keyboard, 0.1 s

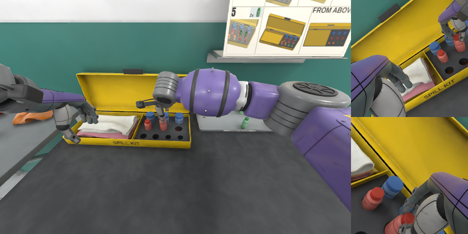R -60 326 411, 4 100 7, -28 -6 96, 17, tips 15 31 125, 24 61 125, 6 64 125, -10 43 56. L -253 227 238, 0 100 0, -1 0 -100, 60, tips 15 -9 124, 21 -84 125, 4 -84 125, -13 -85 121. Base. Head 0 38. Camera 420, 0 62 79, 100 0 0

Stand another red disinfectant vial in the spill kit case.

R> f3 x15
